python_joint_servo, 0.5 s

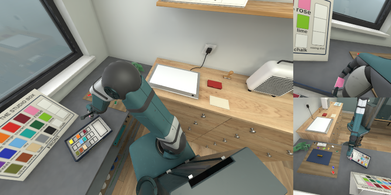R joints -43 29 121 -14 38, 443 407 62, -10 41 -91, 97 25 1, 15, tips 15 26 124, 15 66 125, 6 44 65. Torso joints 568. Base. Camera 8 146 710, 54 -22 -81, -37 -93 0
arm.servo_j([-0.757, 0.504, 2.108, -0.239, 0.655])
arm.gripper.move(0.015)
arm.move_thumb(0.015, 0.026, 0.124)
arm.move_index(0.015, 0.066, 0.125)
arm.move_middle(0.006, 0.044, 0.065)
torso.move(0.568)
base.move(0.000, 0.000, 0.000)

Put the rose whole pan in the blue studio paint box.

arm.servo_j([-0.902, 0.527, 2.155, -0.307, 0.669])
arm.gripper.move(0.000)
arm.move_thumb(0.015, 0.032, 0.122)
arm.move_index(0.016, 0.061, 0.124)
